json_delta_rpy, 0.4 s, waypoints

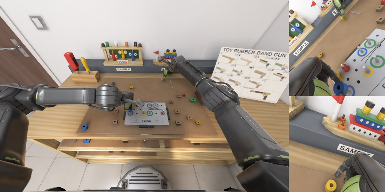R 745 -152 43, 6 26 -96, 97 -23 -1, 20, tips 15 22 124, 15 71 125, 7 44 75, -10 40 66, -21 39 60. L 417 80 79, 2 1 -100, -97 24 -2, 12, tips 15 -28 124, 15 -65 125, 7 -45 63, -10 -42 56, -22 -41 51. Base. Head 0 46. Camera 104 0 493, 69 0 -72, 0 -100 0

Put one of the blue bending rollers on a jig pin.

{"right": {"position": {"x": 0.0, "y": 2.0, "z": 0.0}, "rotation": {"roll": -0.2, "pitch": -0.1, "yaw": 0.1}, "thumb": {"thumb_x": 0.2, "thumb_y": -0.1, "thumb_z": 0.0}, "index": {"index_x": -0.1, "index_y": 0.1, "index_z": 0.0}, "middle": {"middle_x": 0.0, "middle_y": 0.0, "middle_z": 0.1}, "ring": {"ring_x": -0.1, "ring_y": 0.9, "ring_z": -0.6}, "little": {"little_x": 0.4, "little_y": 0.1, "little_z": -0.3}}, "left": {"position": {"x": 0.0, "y": 2.0, "z": 0.0}, "grip": 0.00, "thumb": {"thumb_x": 5.3, "thumb_y": -32.0, "thumb_z": -13.0}, "index": {"index_x": 5.0, "index_y": 30.3, "index_z": -13.4}, "middle": {"middle_x": 0.0, "middle_y": 0.4, "middle_z": 0.2}, "ring": {"ring_x": -0.1, "ring_y": -0.2, "ring_z": -0.3}, "little": {"little_x": 0.5, "little_y": 0.4, "little_z": 0.8}}, "base": {"forward": -0.4, "left": 0.7, "turn_left": 0.0}}
